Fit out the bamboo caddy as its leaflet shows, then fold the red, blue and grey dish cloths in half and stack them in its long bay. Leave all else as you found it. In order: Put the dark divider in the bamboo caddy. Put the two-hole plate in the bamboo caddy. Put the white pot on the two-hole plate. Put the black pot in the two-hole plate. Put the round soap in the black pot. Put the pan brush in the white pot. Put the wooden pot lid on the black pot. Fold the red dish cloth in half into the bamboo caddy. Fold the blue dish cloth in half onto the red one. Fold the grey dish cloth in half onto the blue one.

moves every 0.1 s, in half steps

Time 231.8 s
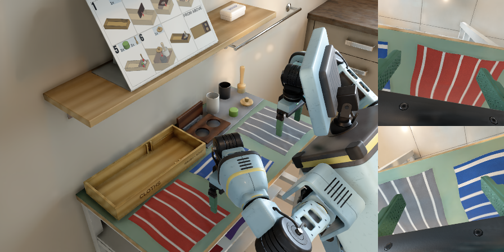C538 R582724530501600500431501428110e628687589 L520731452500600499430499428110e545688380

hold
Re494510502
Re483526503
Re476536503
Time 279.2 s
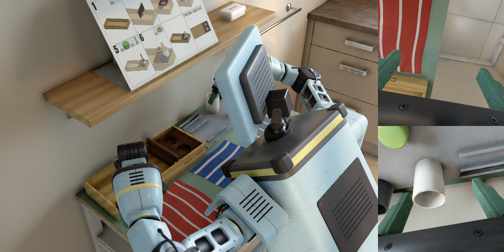C538 R521739607469592525438501422087e611711593 L458718431500600499431499428110e480677359

R520502535503522505500
R514502522502514503500
R506502510
hold
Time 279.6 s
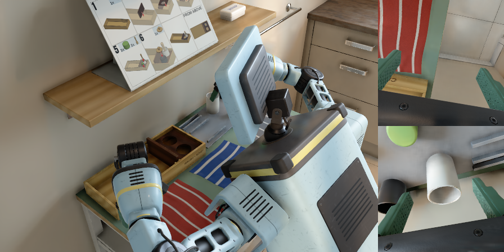C538 R524739611469591529431500427087e615711593 L458718431500600499431499428110e480677359

hold
hold
R498504504
R494508506
R488516510
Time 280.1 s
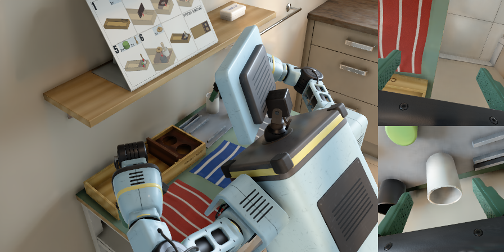C538 R523740612469591529431500427087e614712593 L458718431500600499431499428110e480677359

R484522515500500500496
R478528518
R477530519500500500497
R478528518
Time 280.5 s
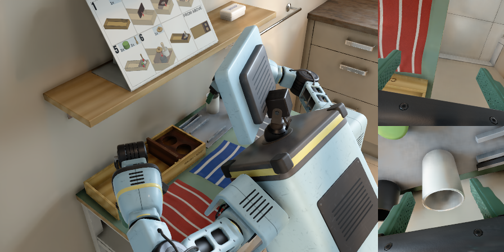C538 R519746616470591529431500427080e611714593 L458718431500600499431499428110e480677359

R482526516
R487518513
R491510508
R495504503
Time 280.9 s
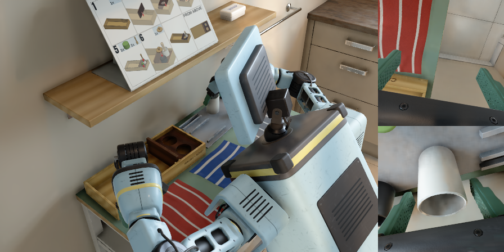C538 R516750618469591529431500427080e608716592 L458718431500600499431499428110e480677359

R498502501
hold
hold
R500500500500500500490
hold
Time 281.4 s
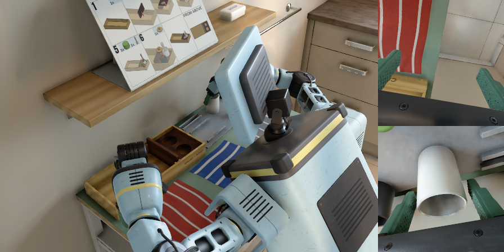C538 R516750618469591529431500427074e608716592 L458718431500600499431499428110e480677359

hold
hold
R500500500500500500493
hold
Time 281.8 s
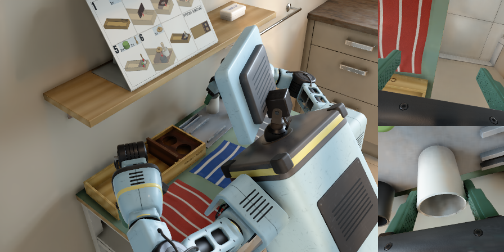C538 R516750618469591529431500427063e608716592 L458718431500600499431499428110e480677359

hold
hold
R500500500500500500494
hold
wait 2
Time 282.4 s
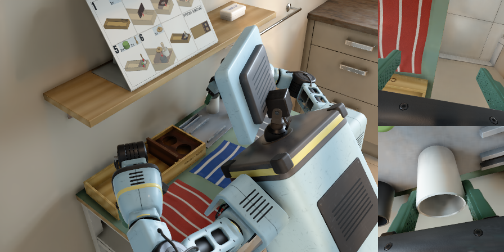C538 R516750618469591529431500427060e608716592 L458718431500600499431499428110e480677359

R500500500500500500490
hold
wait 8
R501492497
R500480496
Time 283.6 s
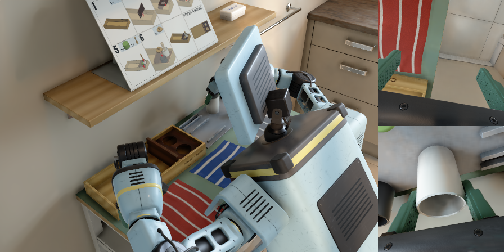C538 R516750618470591529431500427059e608716592 L458718431500600499431499428110e480677359

R500460493
R499448487e497472499
R491450475
R483464461
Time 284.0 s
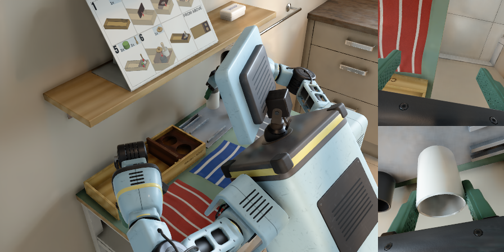C538 R515740615469591529431500427059e606711592 L458718431500600499431499428110e480677359

R476476451
R472482444
R473484442
R472484440
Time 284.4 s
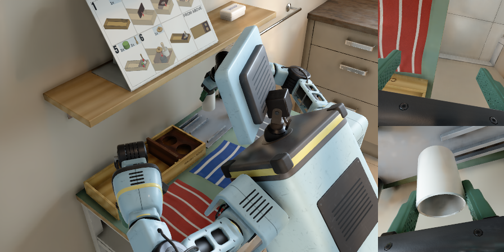C538 R510736604470591529431500427059e600709591 L458718431500600499431499428110e480677359

R472486440
R470488441e463486490
R469490439e462482489
R467490440
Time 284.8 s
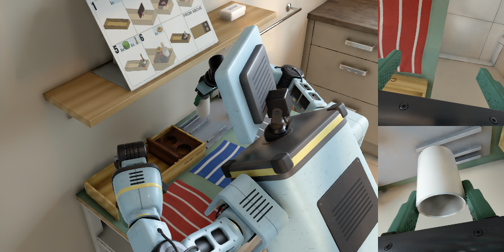C538 R503733591469591529431500428059e592706589 L458718431500600499431499428110e480677359

R467494440
R468496442
R466498443
R465498441
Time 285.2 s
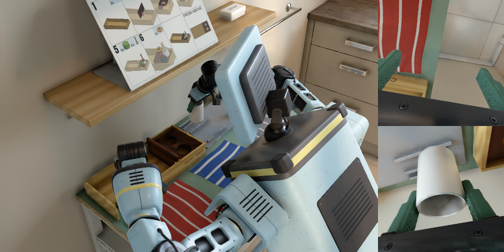C538 R496733579469591529431500427059e583705586 L458718431500600499431499428110e480677359

R465500441
R466500443
R466502446e459490476
R468500449
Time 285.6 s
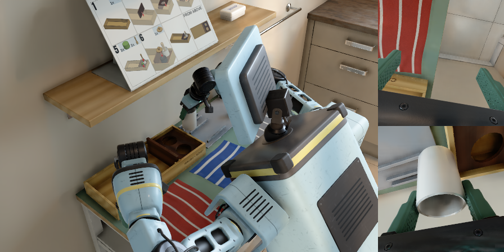C538 R488733567469591529431500428059e573704581 L458718431500600499431499428110e480677359

R477500460
R487498475
R494500490
hold
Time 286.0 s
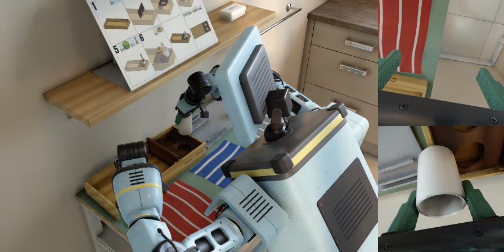C538 R485733561469591529431500427059e568703578 L458718431500600499431499428110e480677359

hold
hold
R496500498
R490500495
R477500491
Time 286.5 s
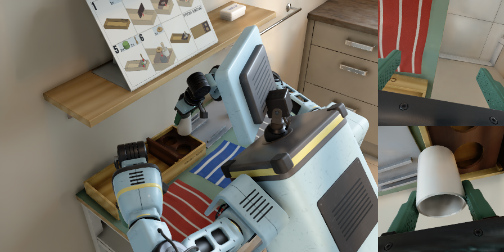C538 R484733560469591529431500427059e567703577 L458718431500600499431499428110e480677359

R466500488
R460502482
R459502481
R459502483
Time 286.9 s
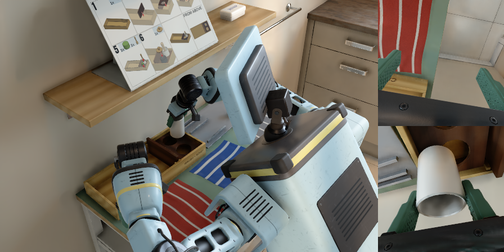C538 R476734557470591529431500427059e560703572 L458718431500600499431499428110e480677359

R462504484
R471512488
R480518491
R491518496
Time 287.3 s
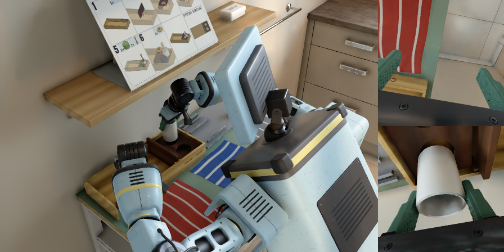C538 R469736554469591529431500427059e555704568 L458718431500600499431499428110e480677359

R497514499
R500508500
hold
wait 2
R501502502
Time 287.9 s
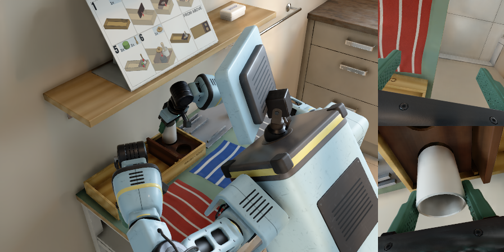C538 R469738554469591529431500427059e555705568 L458718431500600499431499428110e480677359

hold
R500504500
R502506499
R502508499
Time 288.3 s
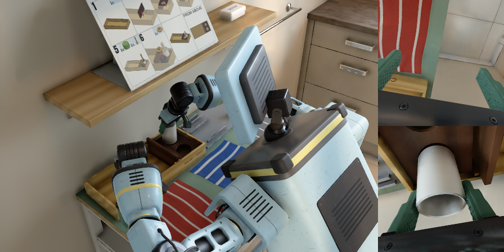C538 R469739554469591529431500427059e555706568 L458718431500600499431499428110e480677359

R500506500e504496502
R500506500
R500504500
R500508500
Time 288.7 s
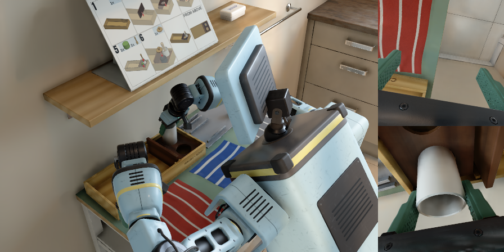C538 R469741554469591529431500427059e555706568 L458718431500600499431499428110e480677359

R500508500
R500510500
R500510500
R500510500
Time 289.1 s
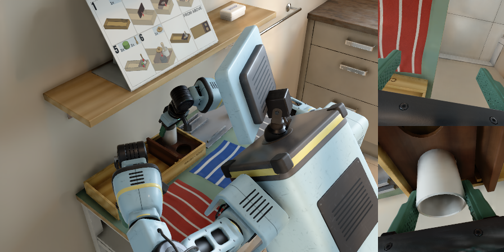C538 R469743554469591529431500427059e556707568 L458718431500600499431499428110e480677359

R500510500
R500512500
R500512500
R500510500
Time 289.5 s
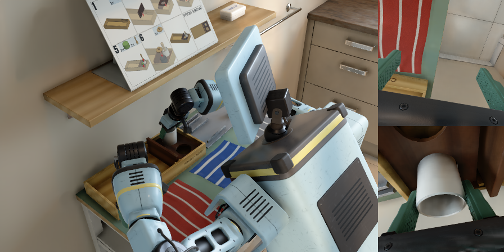C538 R469746554469591529431500427059e556709569 L458718431500600499431499428110e480677359

R500510500
R500510500
R500508500
R500506500
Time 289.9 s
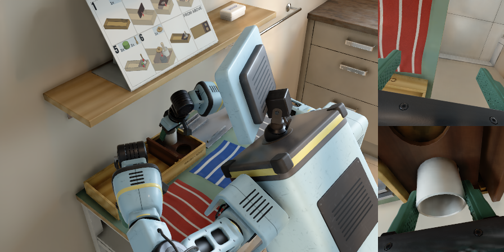C538 R469748554469591529431500427059e556710569 L458718431500600499431499428110e480677359

R502506499
R502506499
R500506500
R500508500
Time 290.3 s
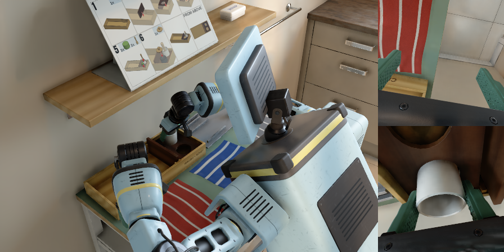C538 R469749554469590529431500427059e556711569 L458718431500600499431499428110e480677359

R500500500
hold
hold
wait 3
R500500500500500500510
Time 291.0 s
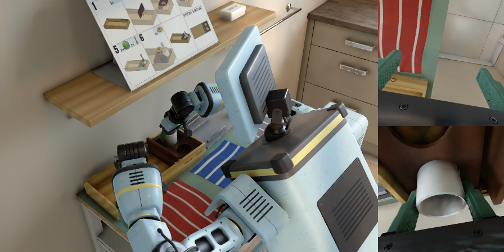C538 R469749554469591529431500427059e556711569 L458718431500600499431499428110e480677359

hold
R500502500500500500515
hold
hold
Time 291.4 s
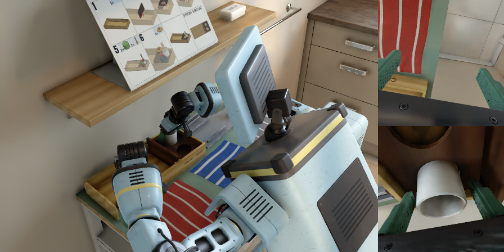C538 R469749554469591529431500427078e556711569 L458718431500600499431499428110e480677359

hold
R503488498
R506474494
R512452490
R520440490499500498500
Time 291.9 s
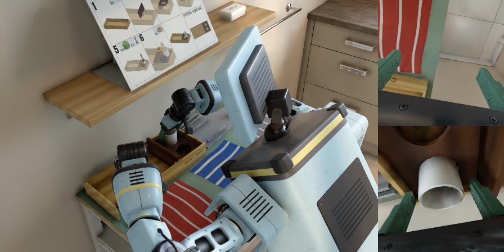C538 R470744553469591529431500427078e556708569 L458718431500600499431499428110e480677359

R530448510
R539468532
R549484554e550492542
R553496566
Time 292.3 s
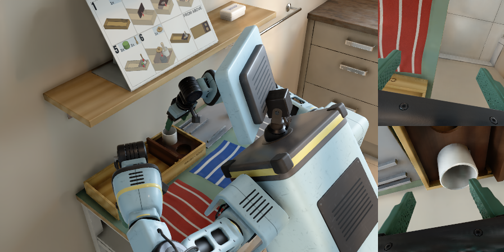C538 R478736559470591529431500427078e563705574 L458718431500600499431499428110e480677359

R554502570
R554504570
R554502570
R554500570e566504534
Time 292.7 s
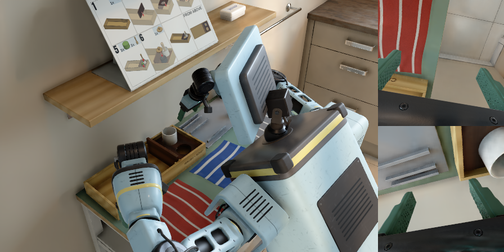C538 R490736574470591529431500427078e576707583 L458718431500600499431499428110e480677359

R554502570e563502529
R554502570e566504527
R554502570
R554500570
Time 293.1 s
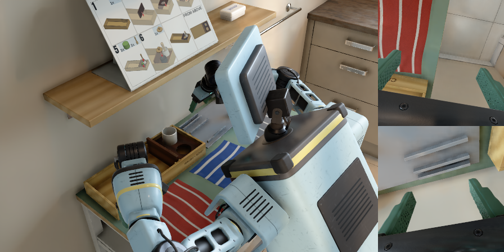C538 R502736589470591529431500427078e591708589 L458718431500600499431499428110e480677359

R554500570
R554502570
R554502570
R552504571e559502508
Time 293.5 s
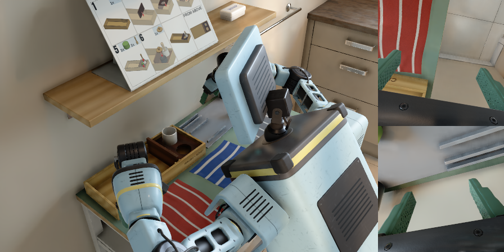C538 R513737604470591528431500427078e603710592 L458718431500600499431499428110e480677359

R549506573
R547508574501502502500
R544512574
R543512575
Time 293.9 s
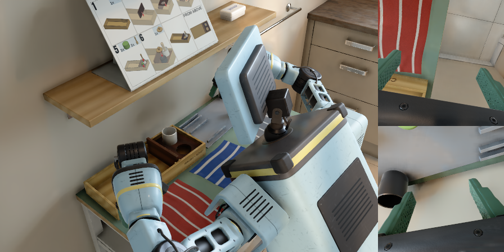C538 R524738619470591529431500428078e613711593 L458718431500600499431499428110e480677359

R541514576
R540514579e523502499
R537514574e521498499
R536514567
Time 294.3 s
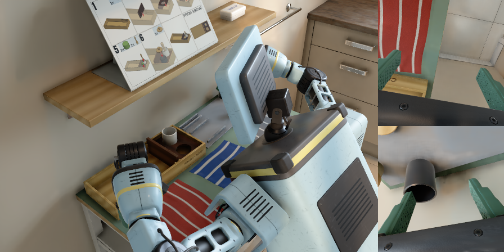C538 R532741635470591529431500428078e618712592 L458718431500600499431499428110e480677359

R527510549
R518506532
R507502515
hold
